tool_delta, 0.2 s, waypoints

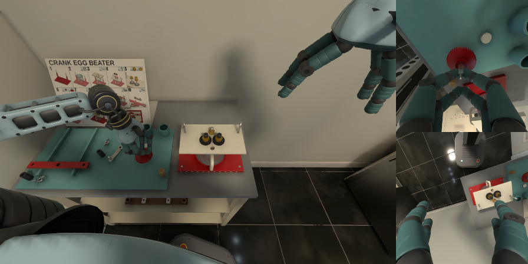R 219 165 222, 0 100 0, -95 0 30, 112, tips 19 -66 131, 19 66 131, -19 66 131, -19 -66 131. L -193 479 302, 23 97 -9, 36 0 93, 2, tips 19 7 130, 19 -11 131, -19 -5 130, -19 5 130. Base. Camera 585, 0 78 63, 100 0 0

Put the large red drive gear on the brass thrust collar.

R500500500500500500500i500500500m500500500 L457521443499500495498t500480489i500531481m500526482r500473482 B500500500
